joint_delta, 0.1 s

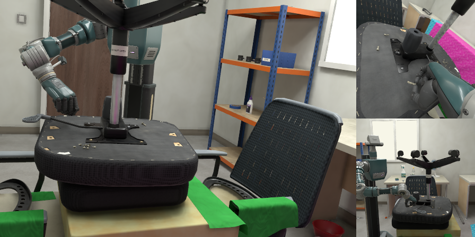R joints 62 20 -68 75 93 -71 -37, 533 66 849, -21 1 -98, 8 100 -1, 0, tips 18 35 106, 19 55 108, 7 44 66, -10 41 59, -22 41 53. Torso joints 673. Camera 1526 888 1144, -91 -37 -21, -40 91 11

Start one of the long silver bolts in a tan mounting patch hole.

R510503499511485505511500t501503499i500498499m500500500r500499501l501499501
